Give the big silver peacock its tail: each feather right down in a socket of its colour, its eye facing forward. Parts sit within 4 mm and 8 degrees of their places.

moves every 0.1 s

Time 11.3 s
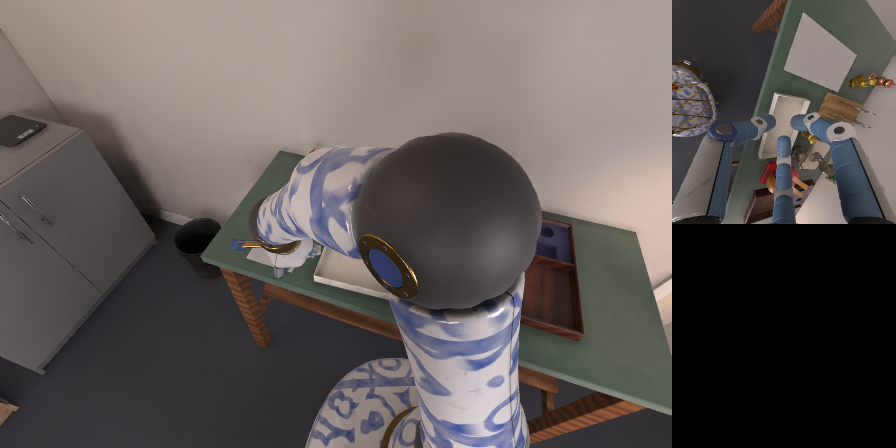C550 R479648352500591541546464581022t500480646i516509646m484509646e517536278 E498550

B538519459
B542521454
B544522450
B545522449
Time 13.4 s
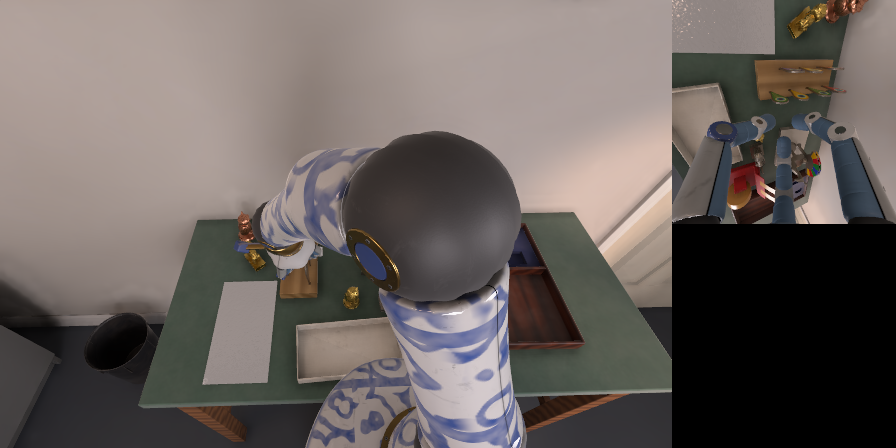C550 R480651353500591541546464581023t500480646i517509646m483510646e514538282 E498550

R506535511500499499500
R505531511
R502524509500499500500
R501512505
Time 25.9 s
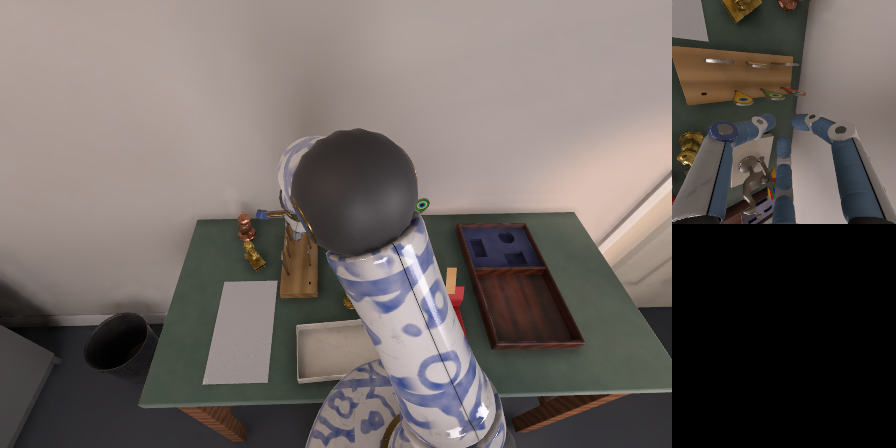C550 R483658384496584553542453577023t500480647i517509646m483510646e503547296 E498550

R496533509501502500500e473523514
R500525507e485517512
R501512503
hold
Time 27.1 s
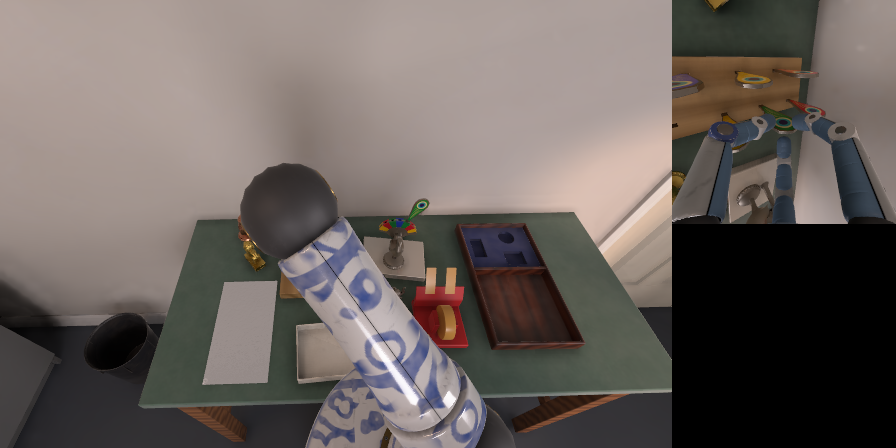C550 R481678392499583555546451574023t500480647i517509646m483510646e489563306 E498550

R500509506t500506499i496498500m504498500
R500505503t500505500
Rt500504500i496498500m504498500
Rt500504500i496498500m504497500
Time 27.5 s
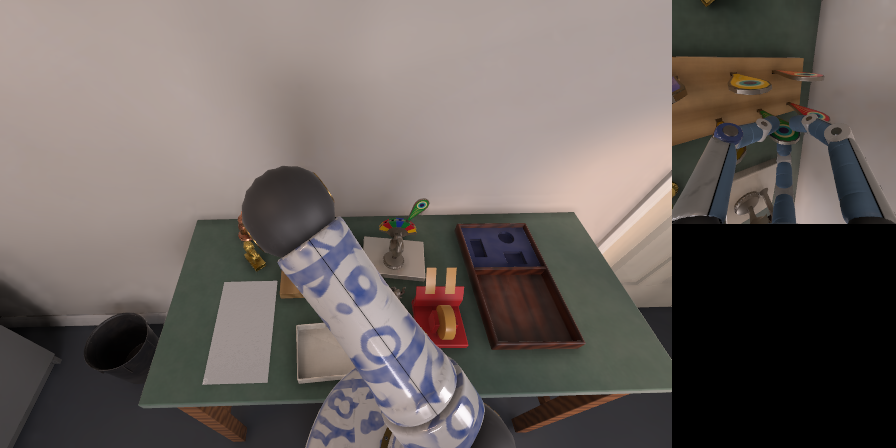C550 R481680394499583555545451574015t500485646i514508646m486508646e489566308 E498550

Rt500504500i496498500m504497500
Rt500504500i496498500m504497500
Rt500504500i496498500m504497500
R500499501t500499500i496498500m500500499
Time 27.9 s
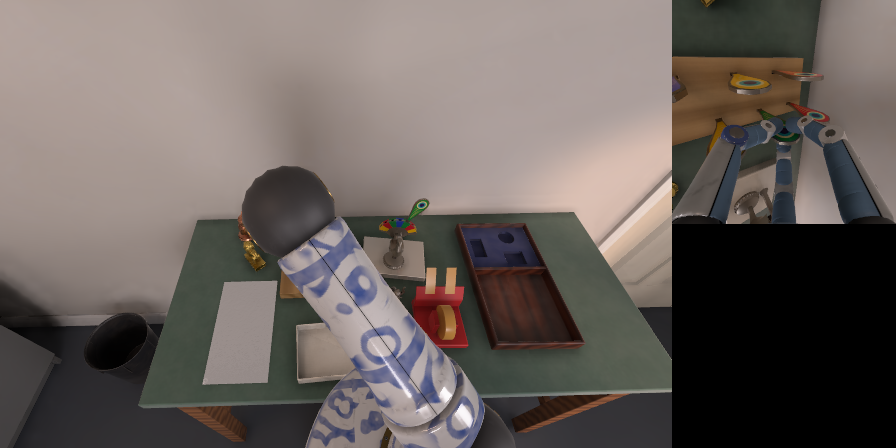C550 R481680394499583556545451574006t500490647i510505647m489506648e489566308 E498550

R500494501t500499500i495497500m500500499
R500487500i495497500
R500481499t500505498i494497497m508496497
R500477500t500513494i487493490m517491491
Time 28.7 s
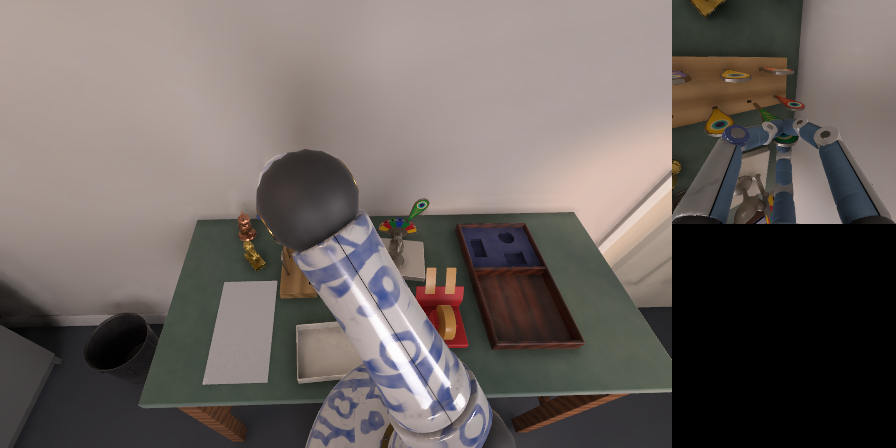C550 R481668394499583556545451574000t500493645i505502645m491505646e495558304 E498550

R500499500
hold
hold
hold
R503489500500499499500
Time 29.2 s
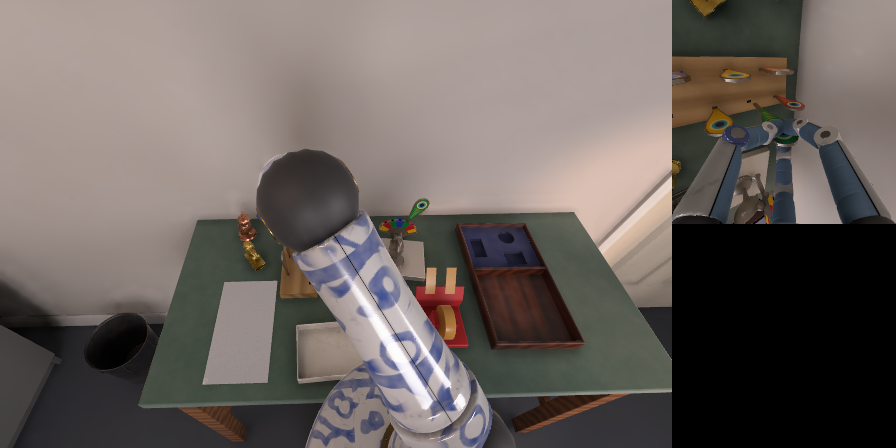C550 R481668394499583556545451574000t500493645i505502645m491505646e495558304 E498550

R507476499499497499500
R512465497499495498500
R517459495499492497500
R522458493499487495500
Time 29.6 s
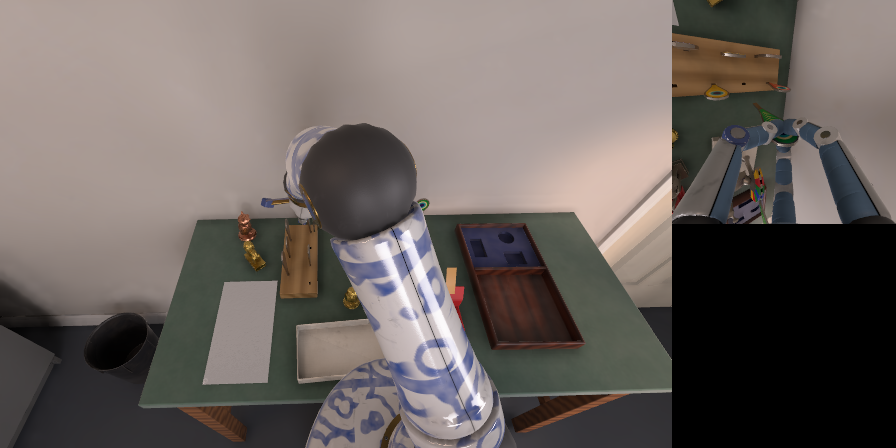C550 R487652392496584554536450579000t500493645i505502645m491505646e506548300 E498550

R529461490500482493500
R534471488501476491500
R536482486501471489500
R537491485500470488500
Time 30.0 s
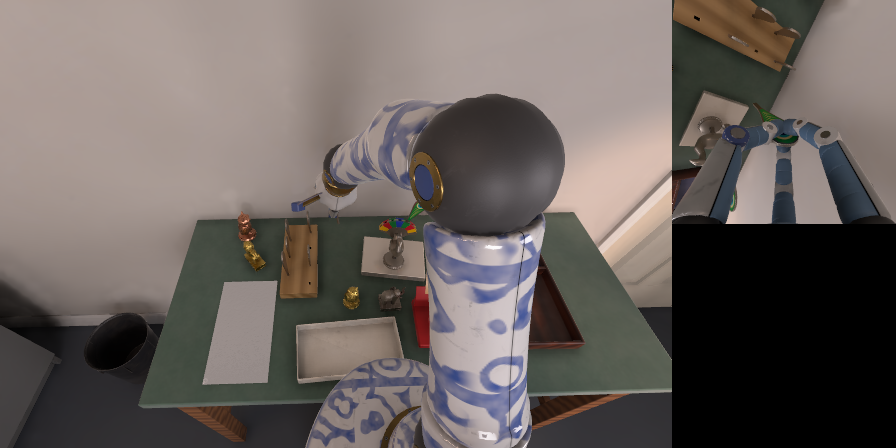C550 R501641387489584553497447584000t500493645i505502645m491505646e527539294 E498550

R536495485499470487500
R535496485497470487500
R534497487495471487500
R533497491494471489500
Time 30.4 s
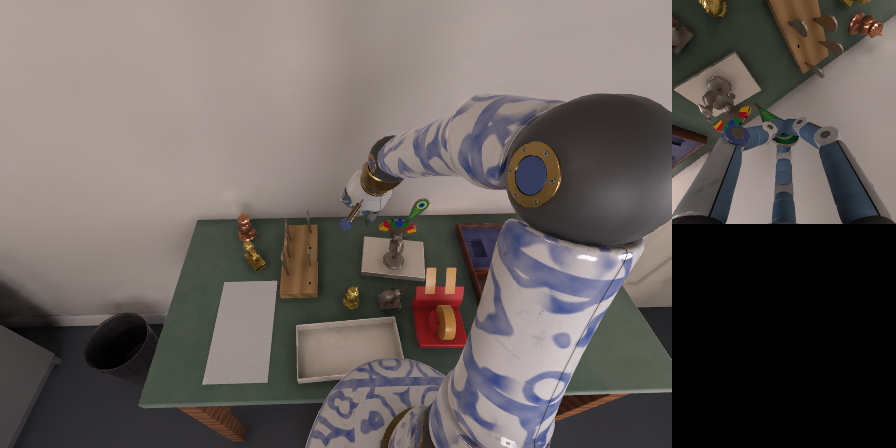C550 R516640381485589543451456575000t500493645i505502645m491505646e542536290 E498550

R530498498491472490500
R525499513487476493500
R519501529485480495500
R514505537485486498500e522535554
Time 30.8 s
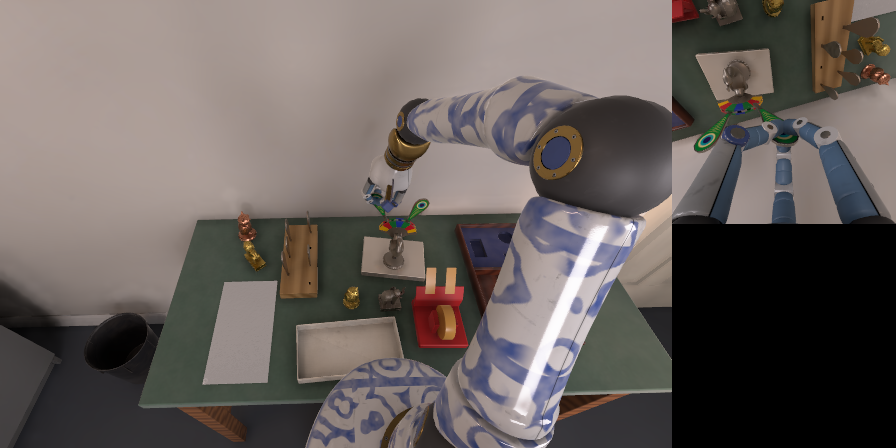C550 R525639385483596522426472561000t500493645i505502645m491505646e553543301 E498550

R510509535486492499500e515538551
R508513523491496499500
R507514512496499500500
R504508504499500500500
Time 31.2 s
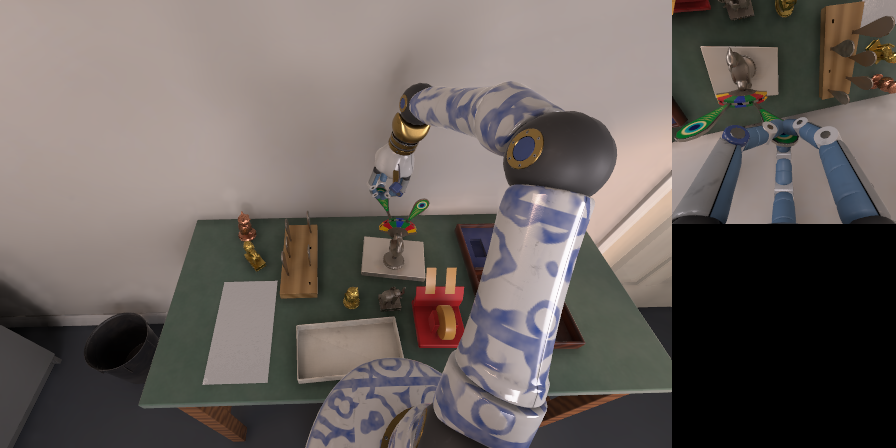C550 R529645395482598506421482559000t500493645i505502645m491505646e558556317 E498550

hold
R500500500
hold
hold
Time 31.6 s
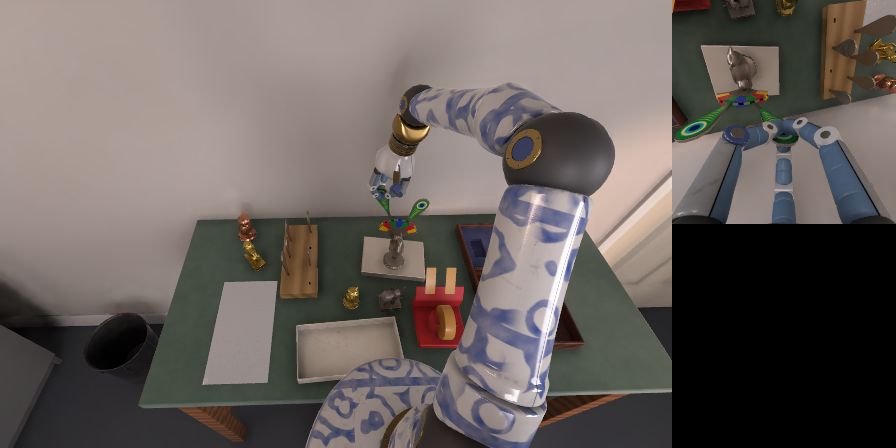C550 R529645396482598506421482559000t500493645i505502645m491505646e558556318 E498550

R502501499501501500500
R503502498
R502502498501501500500
R501503501
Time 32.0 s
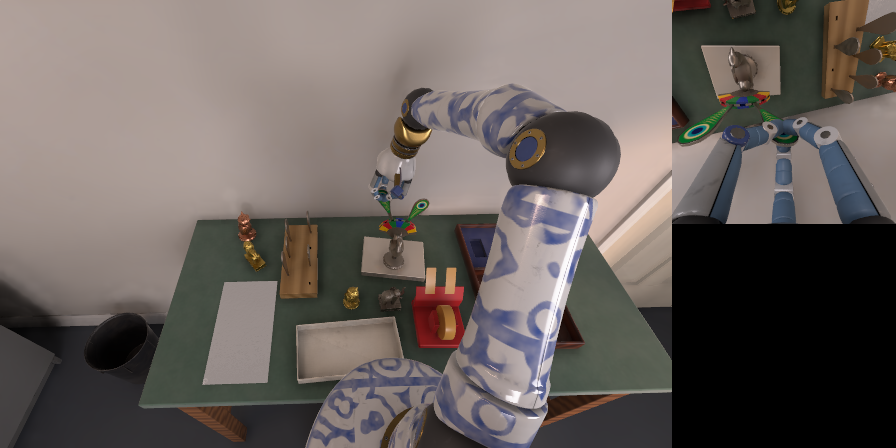C550 R530646395482598508422481559000t500493645i505502645m491505646e558555317 E498550

R501504502
R501505502
R501504500
R502503499
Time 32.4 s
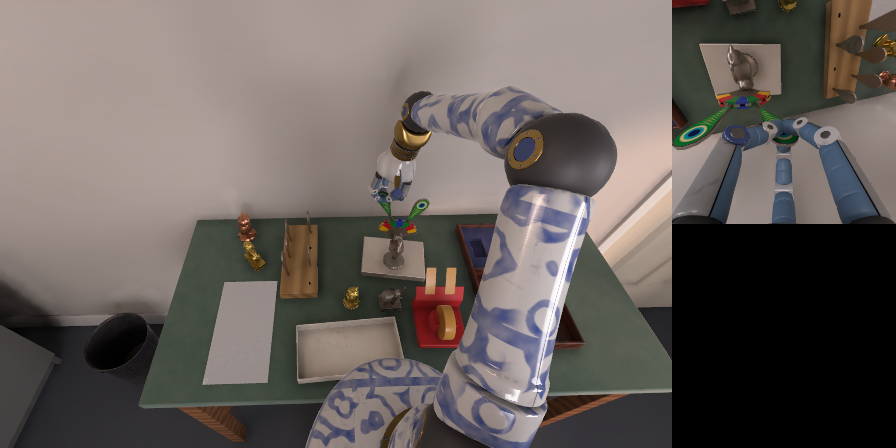C550 R530648396482598508422481559000t500493645i505502645m491505646e559556318 E498550

hold
R501501500
hold
hold
R501504500
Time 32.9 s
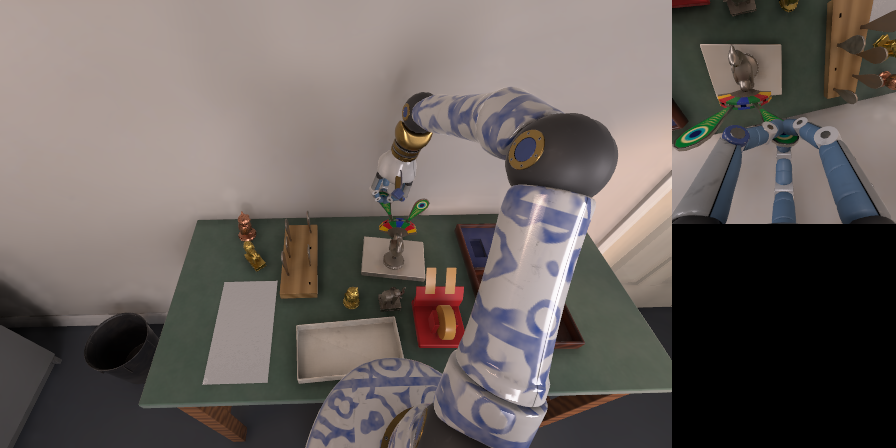C550 R531649396482598508422481559000t500493645i505502645m491505646e559556318 E498550

R503507500
R504509500
R504509500
R504509500
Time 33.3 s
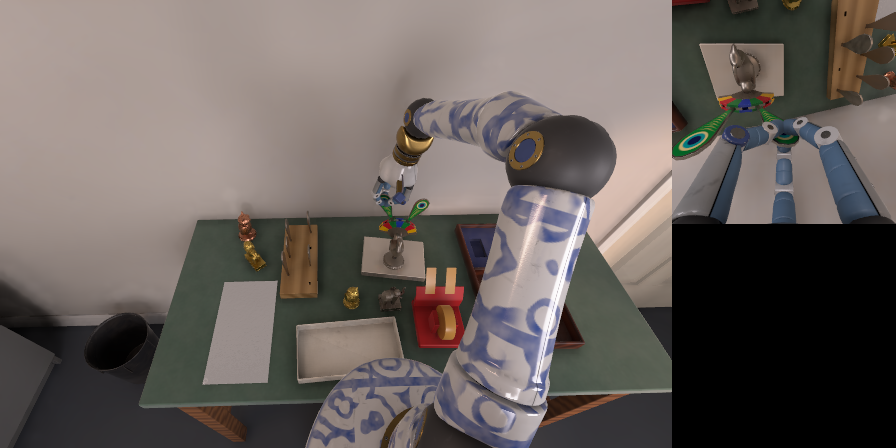C550 R532652396482598508422481559000t500493645i505502645m491506646e560557318 E498550

R504509499
R503506499
hold
hold
R501502501t500515491i479489484m523485483
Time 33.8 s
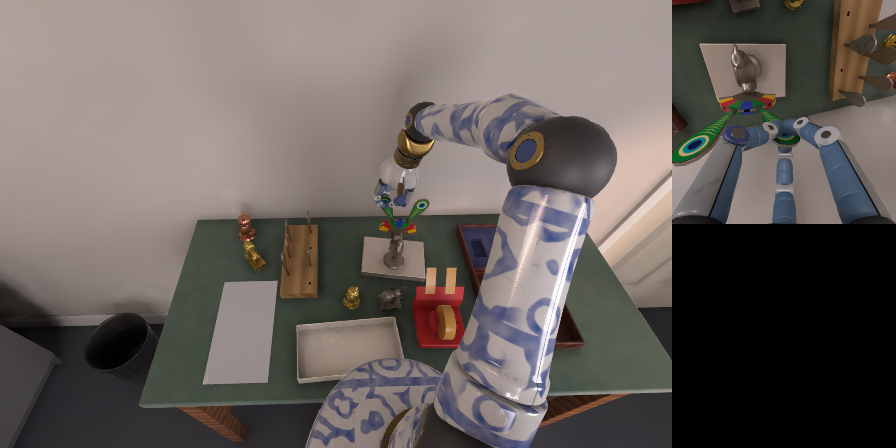C550 R533653396482598508422481559000t500494645i505502645m491506646e560558319 E498550

R500500501t500509494i486493489m516489488
Rt500496499i500501497m503497496
R500500500t500488502i510507501m493503500
Rt500487502i511508502m491504501
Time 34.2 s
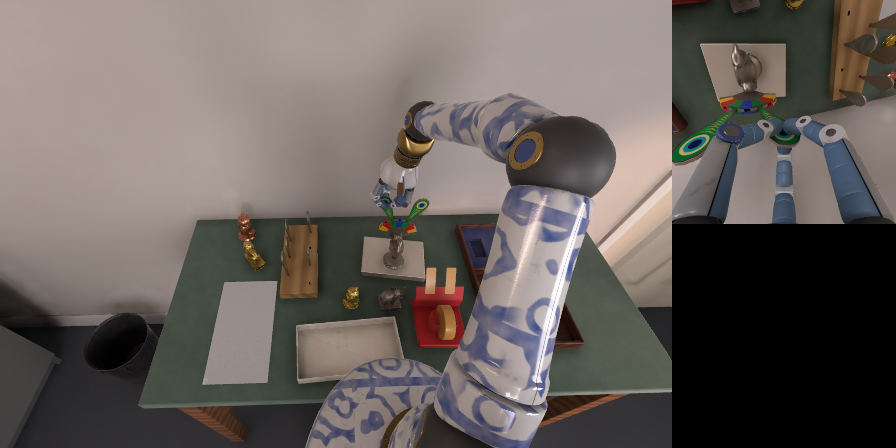C550 R533653396482598508422481560005t500489645i508503644m490507645e560558319 E498550

Rt500488503i512508503m491504502
Rt500496501i506504502m495502501
R499498500i502501500m499501500
R496490500
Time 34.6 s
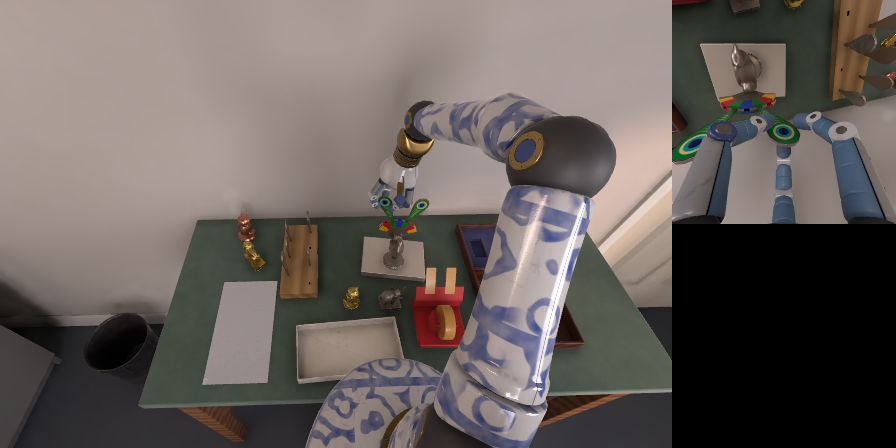C550 R532652396482598508422481560025t500479647i518510647m482510647e560558319 E498550

R492481498501501500500m501500500
R488474489503504500500
R485474477505509501500
R484485465508517502500
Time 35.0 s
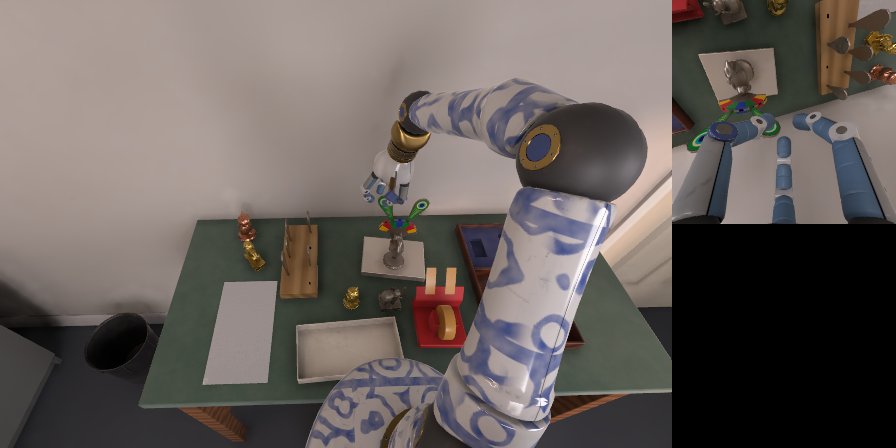C550 R528643391483598514426478564025t500479647i517510646m483510647e556549310 E498550

R483498461510524503500t500501500
R476508473510528505500
R468514490508530507500
R461518507505530508500
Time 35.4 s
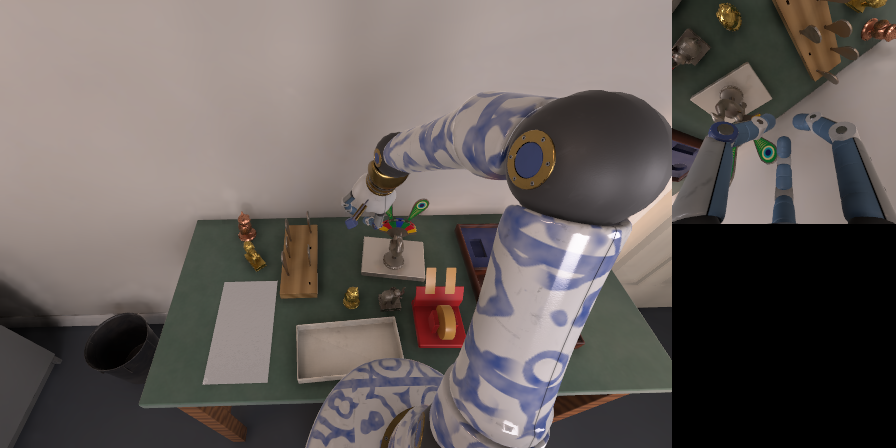C550 R515646381486592536464461585024t500480647i518510646m483510647e545539296 E498550

R457519516504530509500
R456519520503530509500
R456519522503529509500
R456520523502529509500
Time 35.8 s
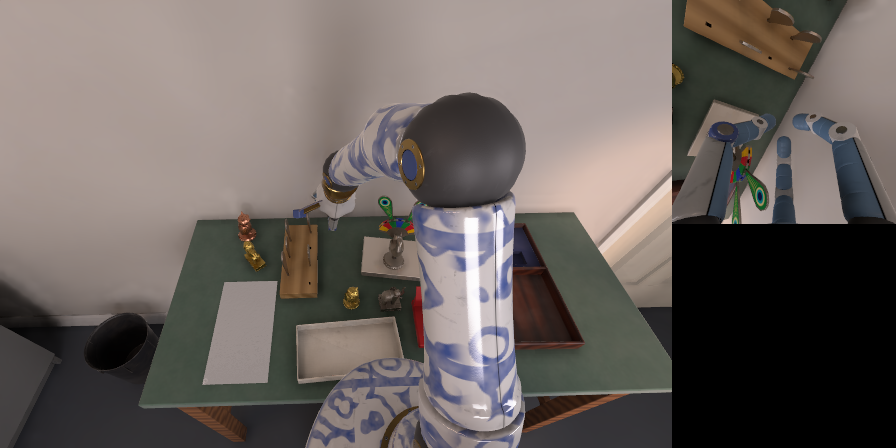C550 R496654390491589545509456589024t500480647i518510646m483510647e526544304 E498550

R458521523502528508500
R463523523502524507500
R470525522502519506500
R482525519502512504500
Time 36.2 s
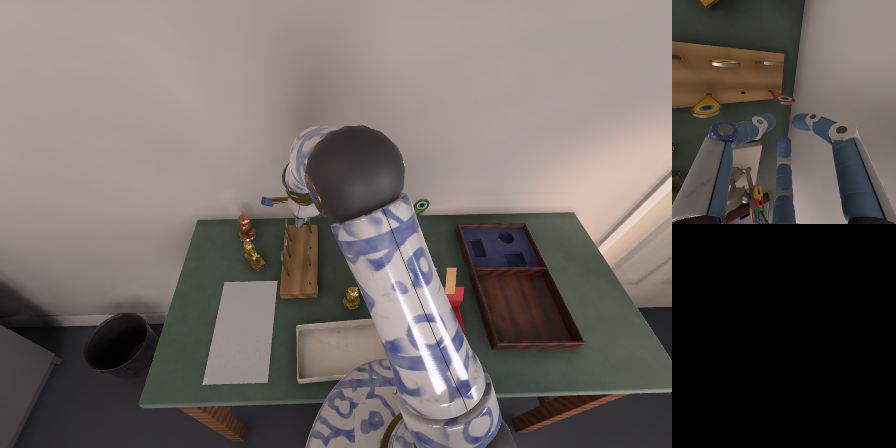C550 R482664400498588548542457580024t500480647i518510646m483510647e506555310 E498550

R492522514501506502500
R498513508
hold
hold
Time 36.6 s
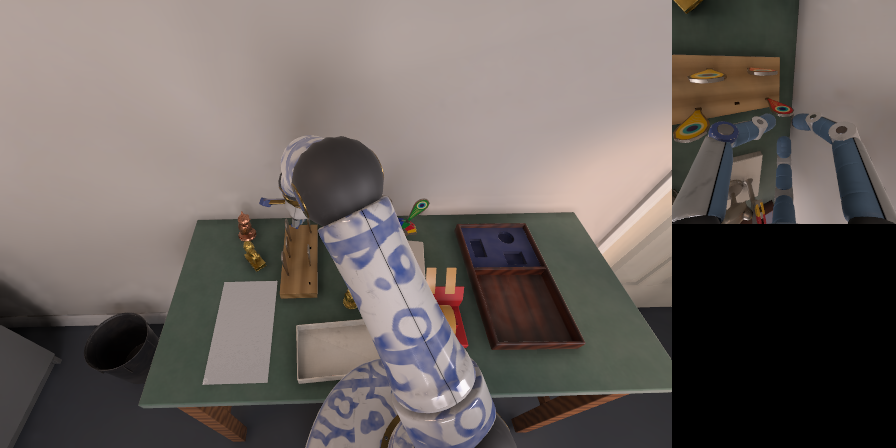C550 R481669403498587549545457579024t500480647i518510646m483510647e502561314 E498550

hold
hold
R499507502501500499500
R498514505
R498520510
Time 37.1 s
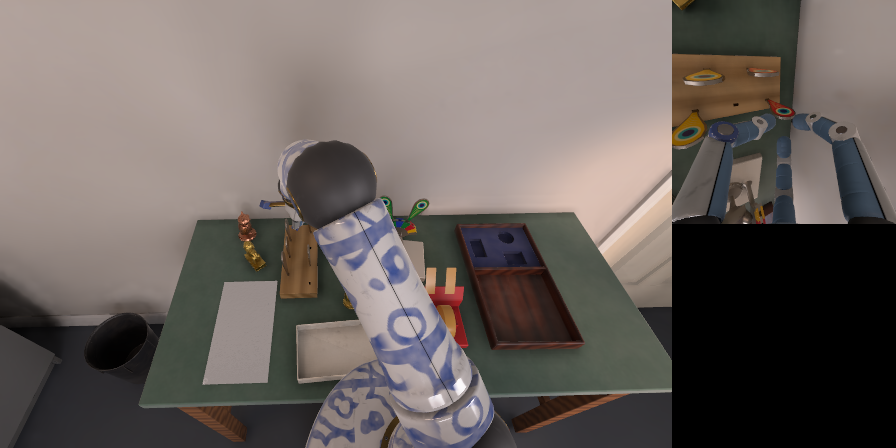C550 R481671403499587549544456578024t500480647i518510646m483510647e500563315 E498550

R500521512501500500500
R500519511
R500515508t500504500i498499501m503498500
R500509506t500506500i496498501m505497500
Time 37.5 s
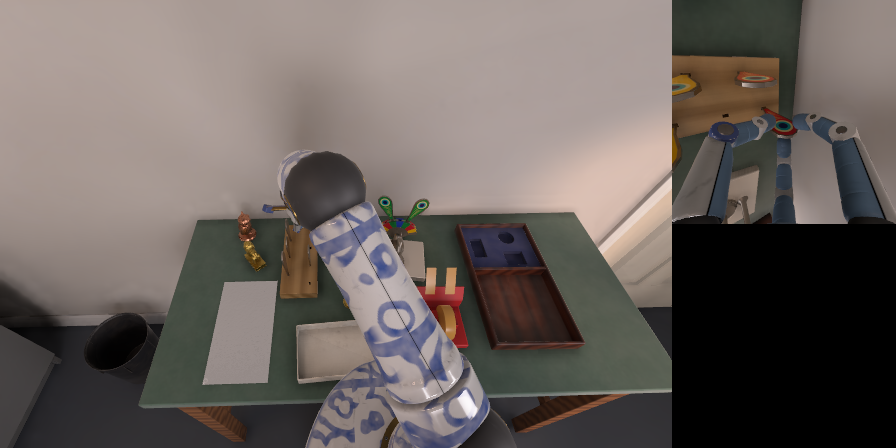C550 R480680408499587550544455578023t500481647i517510646m483510647e498571320 E498550

R500505503t500506500i496498500
R500502501t500506500i495497500m505497500
Rt500506500i495497500m505497500
Rt500506500i495497500m505497500
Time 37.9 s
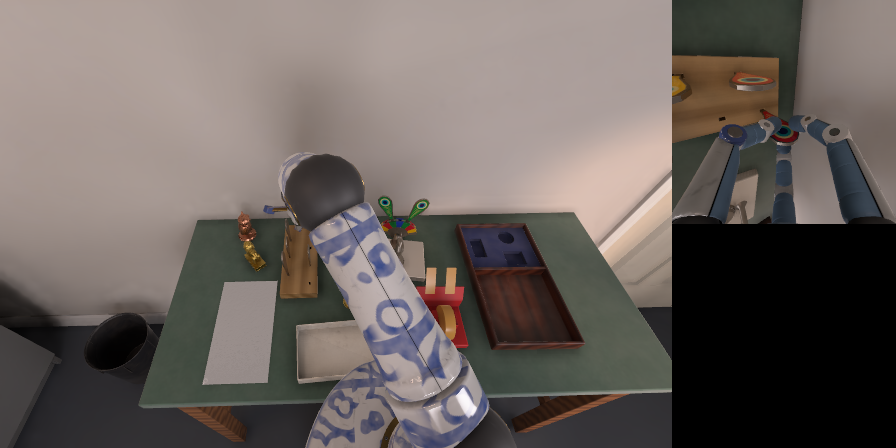C550 R480682409499587550544455578009t500489647i512507647m489507647e498572321 E498550

Rt500506499i494497499m505497499
Rt500501499i494497499m501499499
R500499500i494497499
R500493500t500502499i498499499m503497498
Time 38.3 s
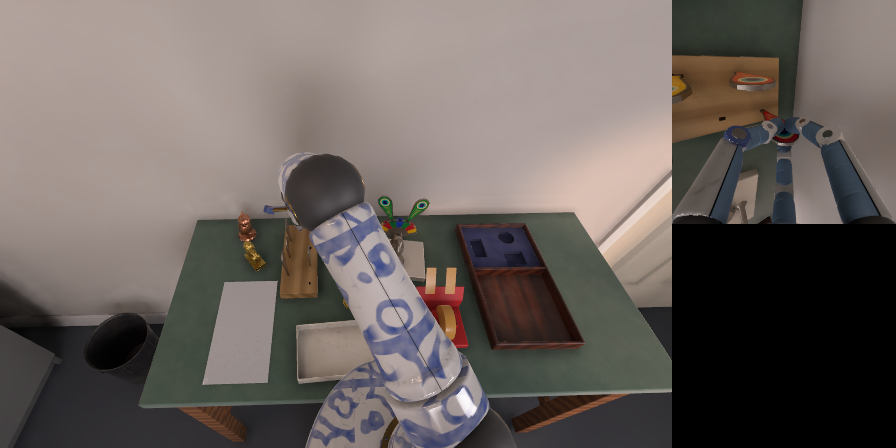C550 R480682409499587550544455578004t500491647i508504647m489507648e498572321 E498550

R500487500t500510495i491496494m513492493
R499481500t500517491i483491488m522488486
R499477500t500520488i477488483m527485481
R500478500i477488483
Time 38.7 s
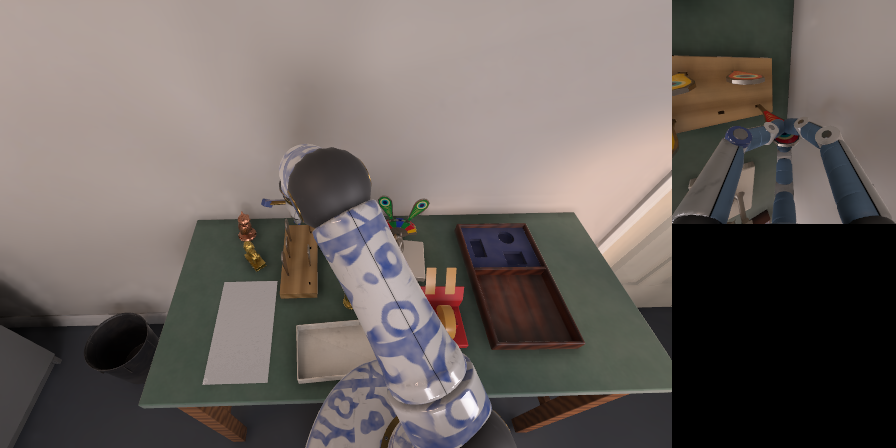C550 R480674409499586550544455578000t500494646i506503646m491506647e500567319 E498550

R500482500i478488483
R500489500
R500496500
hold
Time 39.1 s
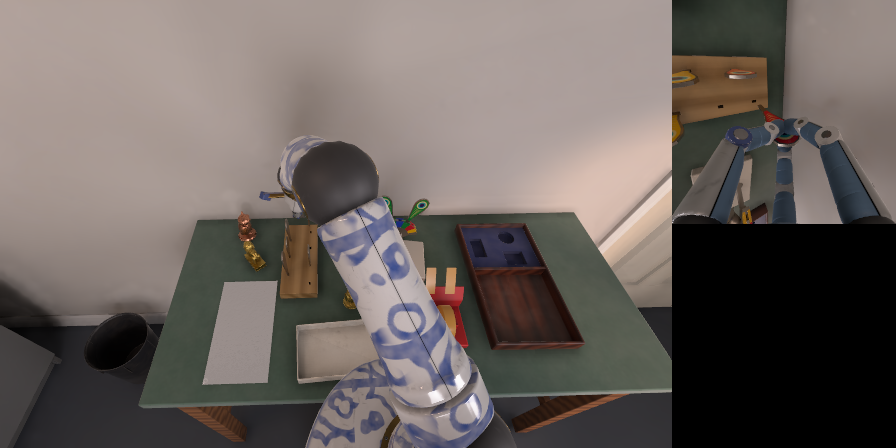C550 R480669409499587550544455578000t500494646i506503646m491506647e501565317 E498550

hold
R503488498500499499500
R506475495500498498500
R510464492500495497500
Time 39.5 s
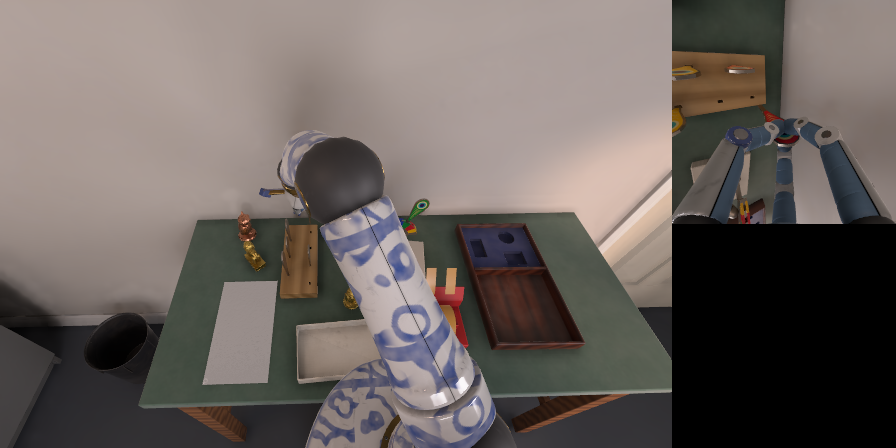C550 R481664408499586550542455578000t500494646i506503646m491506647e503561315 E498550

R514459489500492495500e522472482
R519460483501487491500e524470477
R524465478502482487500
R526478475503477484500
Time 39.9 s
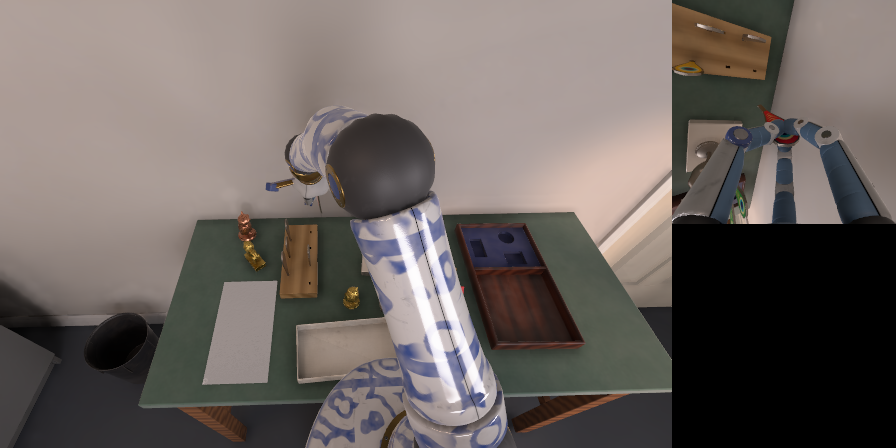C550 R489647401501585552521449583000t500494646i506503646m491506647e512549305 E498550

R527492474502475481500
R525501474498475480500
R523504475494475479500
R523504477490476479500
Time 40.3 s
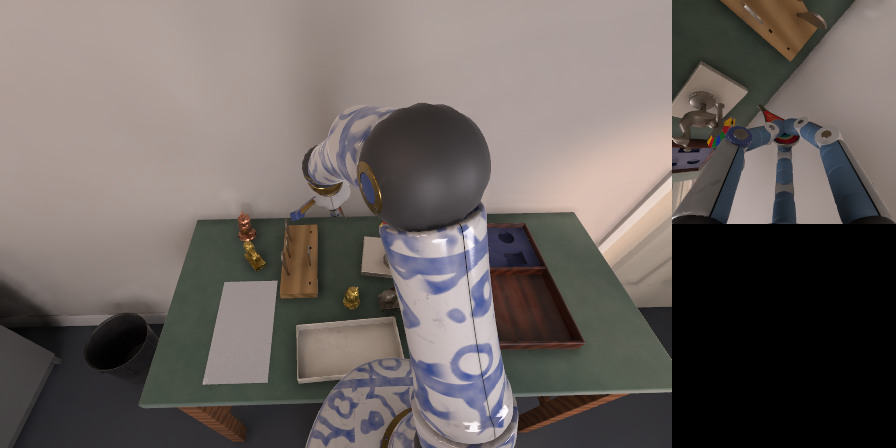C550 R500646390505585552473451583000t500494646i506503646m491506647e518542298 E498550

R522504480487478480500
R520505484484479481500
R518505492482481482500
R516505507479484486500
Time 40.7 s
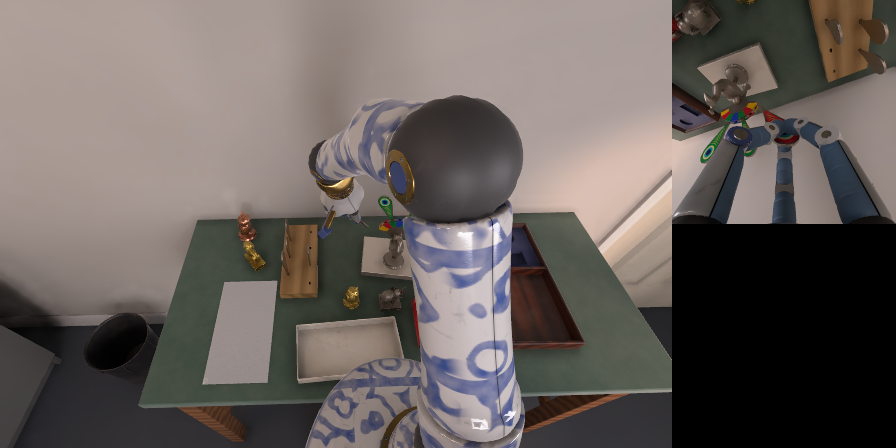C550 R510648383517592536437482576000t500494646i506503646m491506647e523542300 E498550

R513506522477487490500
R511507533479492493500
R509508535483496496500
R510511524489498498500
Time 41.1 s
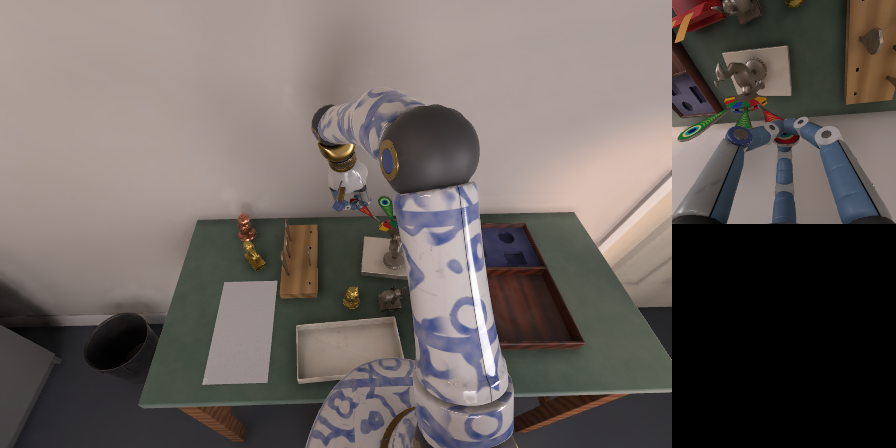C550 R514650392524596512427510568000t500494646i506503646m491506647e525556319 E498550

R511512512495499499500
R508506504498500499500
hold
R500500500501500500500
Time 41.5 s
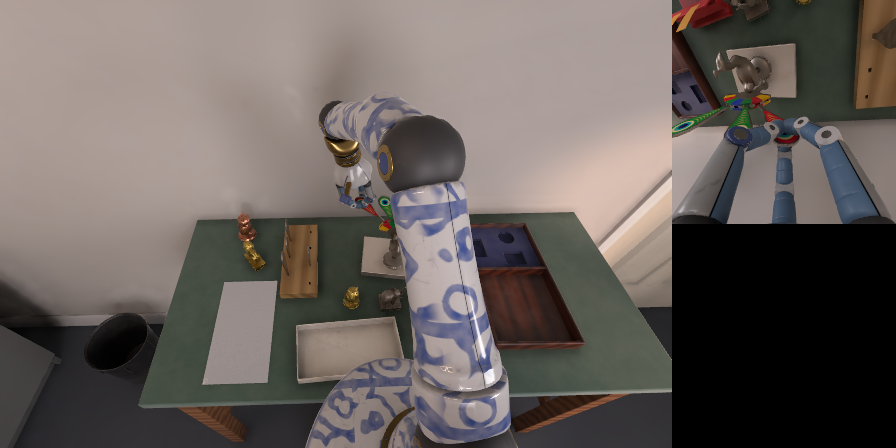C550 R518654397526597503427517566000t500494646i506503646m491506647e525561324 E498550

hold
hold
R502500499
R503501498
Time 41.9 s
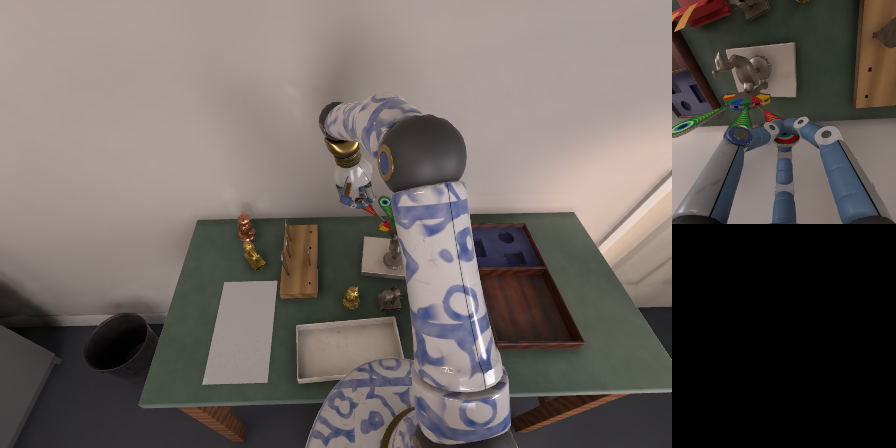C550 R518654397526597504427516566000t500494646i506503646m491506647e525561324 E498550

R503502499t500517490m525484481
R503503501
R503503502
R503503502
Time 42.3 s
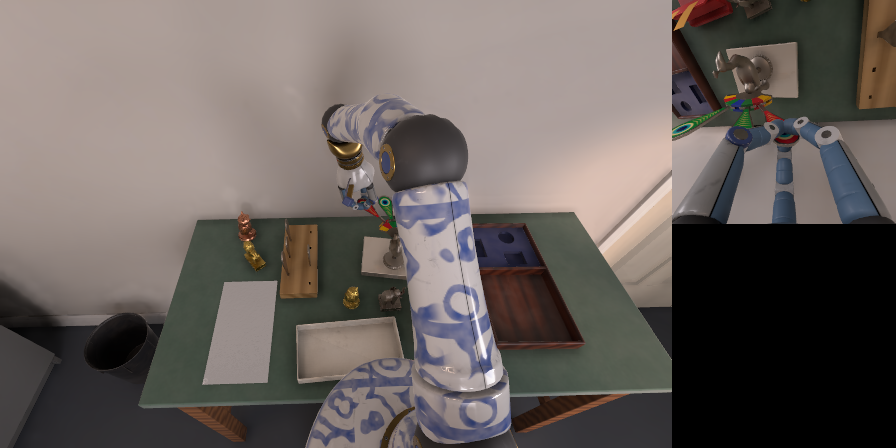C550 R519655397526597504427516566000t500494646i506503646m491506647e526561324 E498550

R503503501
R503503499
R503502499
hold
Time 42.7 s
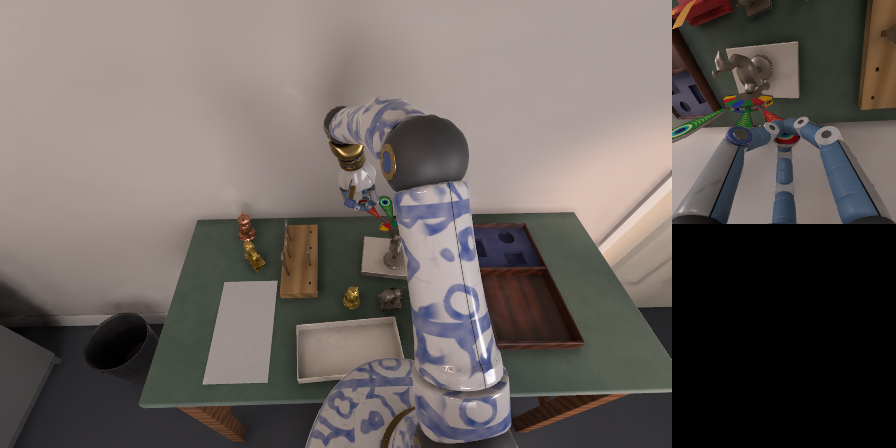C550 R520657397526597504427516566000t500494646i506503646m491506647e526561324 E498550

hold
hold
R503503500
R506506499
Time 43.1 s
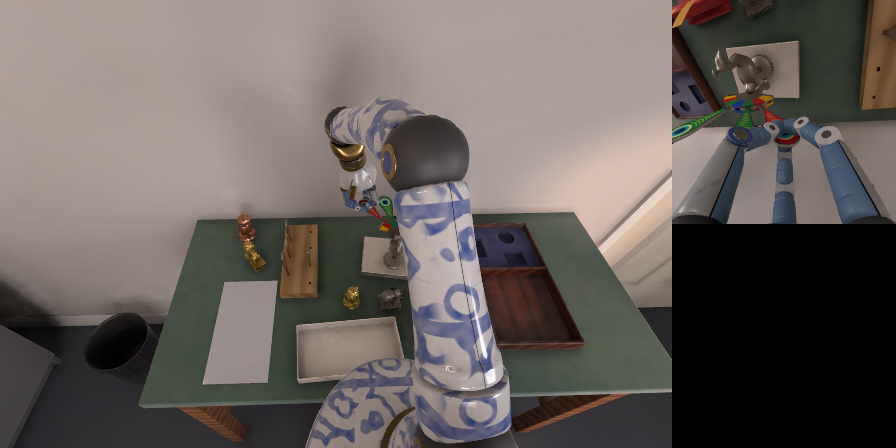C550 R521657397525597505427516566000t500494646i506503646m491506647e526561325 E498550

R508507499
R508507499t500518489
R508508499
R508508499501500500500
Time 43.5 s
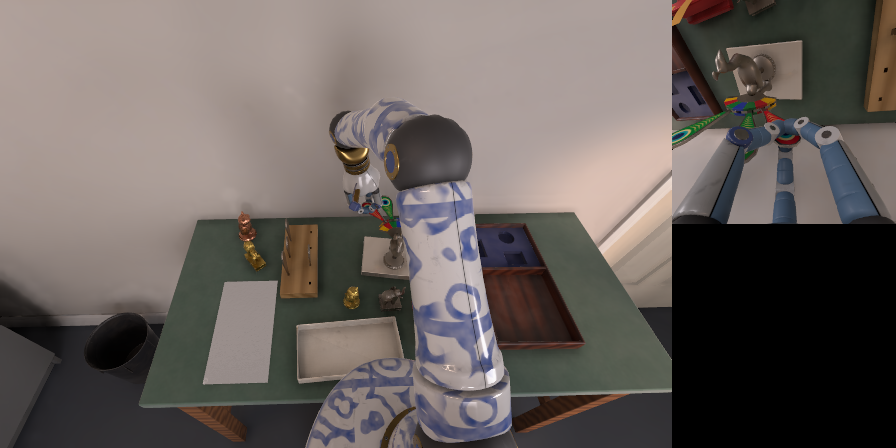C550 R523659397525597505427516566000t500495646i506503646m492507647e527561325 E498550

R506506500
hold
R503503500
hold
Rt500513492i483491488m519487486
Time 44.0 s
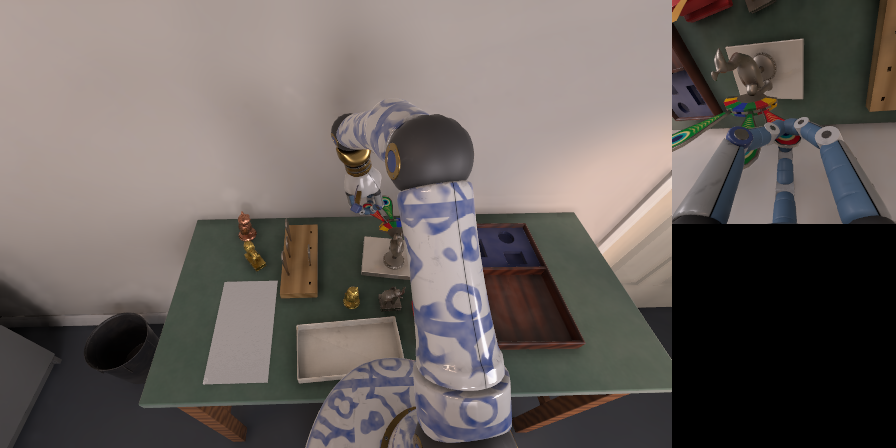C550 R524660397525597506427515566000t500495646i506503646m492507647e528561325 E498550

R502501500t500505497i494497496m507495496
R500500500t500499500i501500500m499500500
R500500500t500498500i501500500m499500500
Rt500498500i501501500m499500500
Rt500498500i501501500m499500500
Rt500494500i504503500m496502499
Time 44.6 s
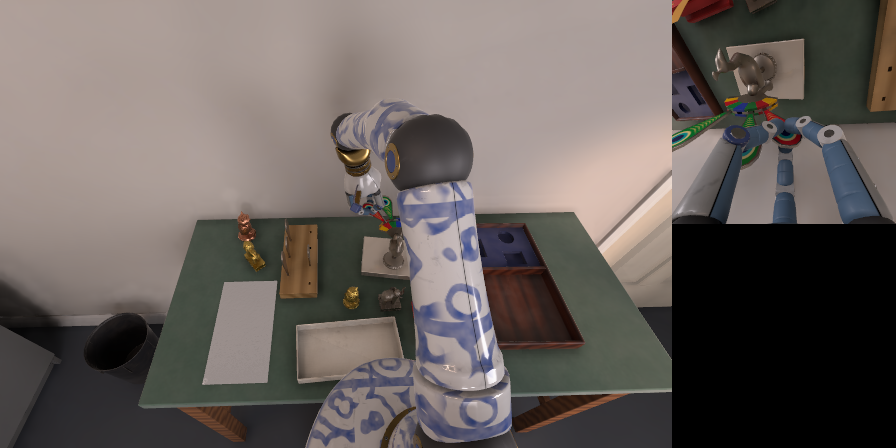C550 R524660397525597505427516566005t500492646i509504646m489509648e527561325 E498550

Rt500487500i510506500m491504499
Rt500489500m493502499
Ri506504501m496500500
Rt500499500m500499500
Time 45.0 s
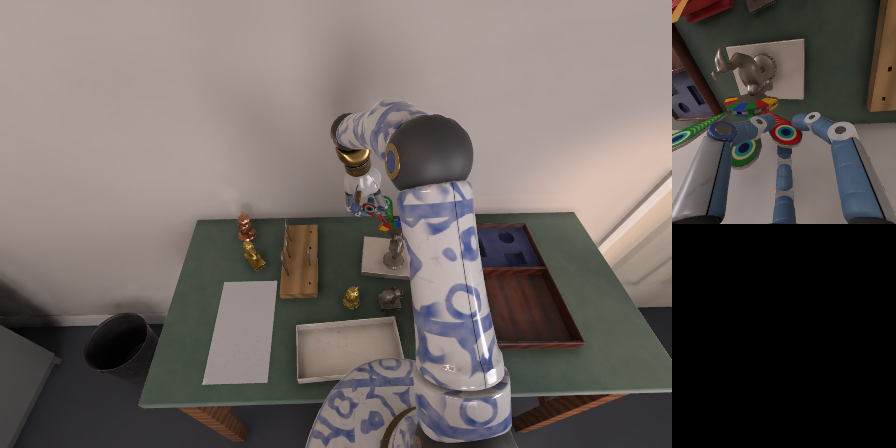C550 R524660397525597505427516566024t500480646i517510646m482511647e527561325 E498550

R500499500
hold
hold
R492492500
R483483499501501500500
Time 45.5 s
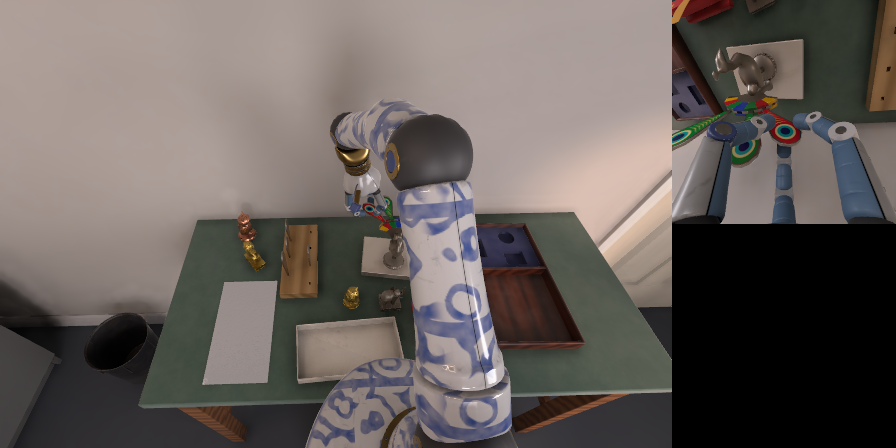C550 R523659397525597505427516566024t500480646i518510647m483510647e527561324 E498550

R478479487508504503500
R478480474516508506500
R482487465522512509500
R484497464524516513500
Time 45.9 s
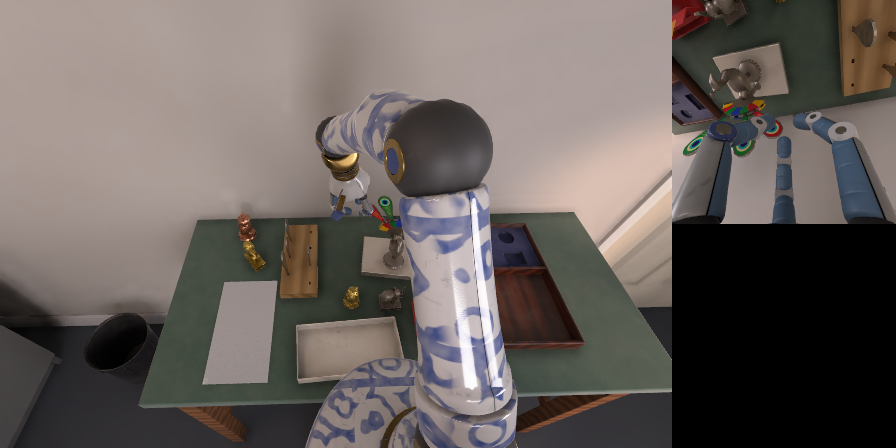C550 R514651390521596520432499574024t500480646i518510647m483510647e525548309 E498550

R480503474522519517500
R472504487519520521500
R464506501514522523500
R459507511509523523500
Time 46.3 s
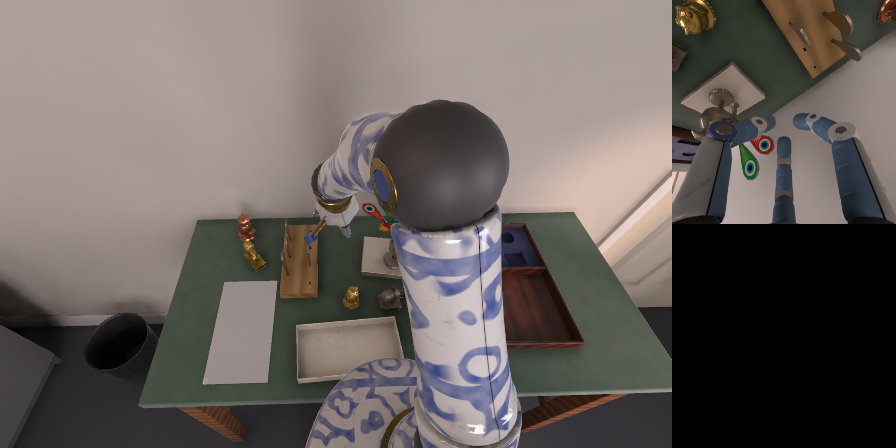C550 R503652382505589546461459583024t500480646i518510647m483510647e519542297 E498550

R455507519501525521500
R453506523493527519500
R454507524486528515500
R456507522481527510500
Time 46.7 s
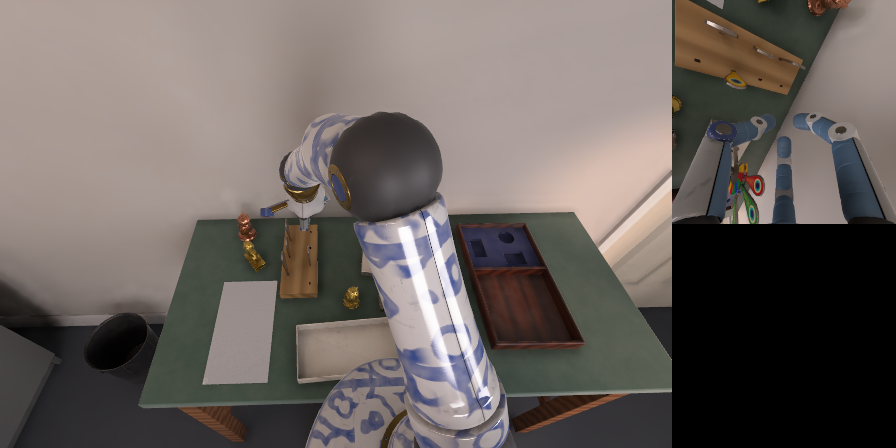C550 R481655391497591541514460591024t500480646i518510647m483510647e511550307 E498550

R458512520480524506500
R464518519481521504500
R477522514488515502500
R489522509494507501500
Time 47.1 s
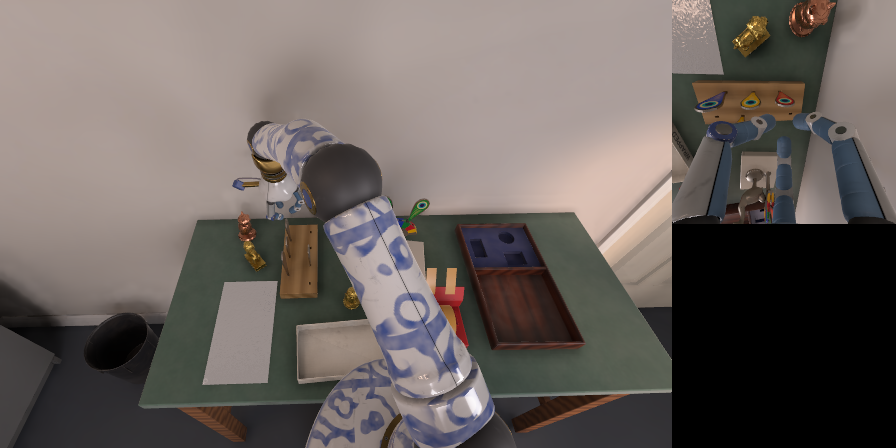C550 R467663398501599515545486588024t500480646i518510647m483510647e502570322 E498550

R496512504
hold
R500500500501500500500
hold
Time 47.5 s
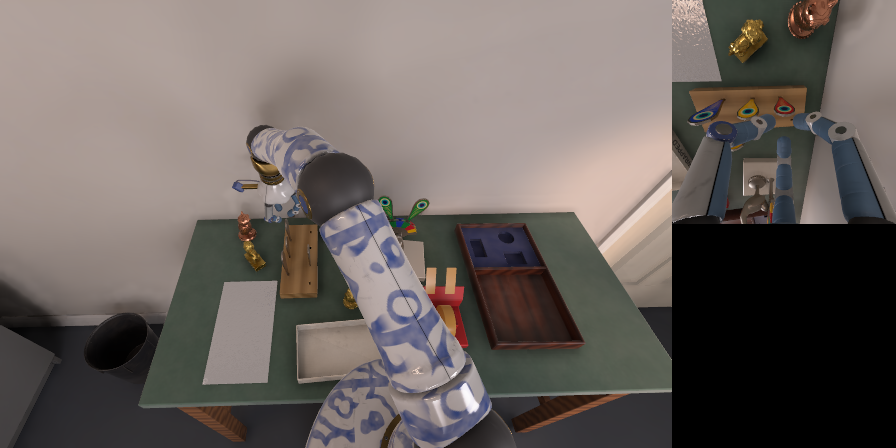C550 R465667399501599514546487588024t500480646i518510647m483510647e501574325 E498550

hold
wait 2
R500499500
R500498500
hold
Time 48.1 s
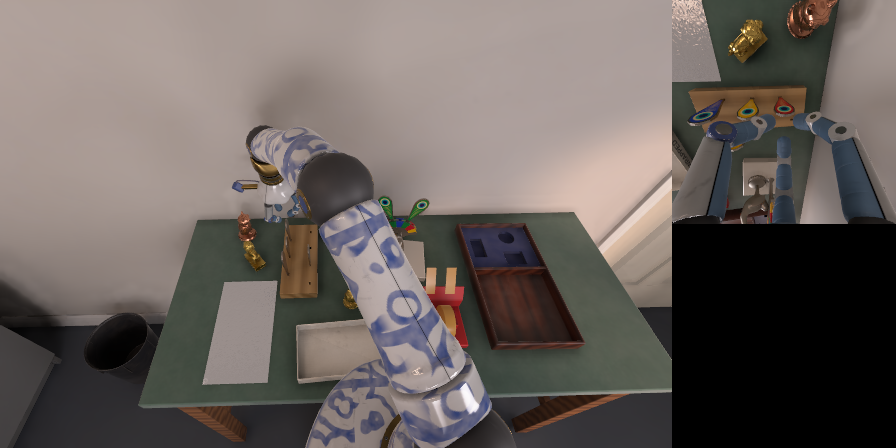C550 R465666399501599514546487588024t500480646i518510647m483510647e501574324 E498550

hold
hold
R501509502
R501518503500500499500
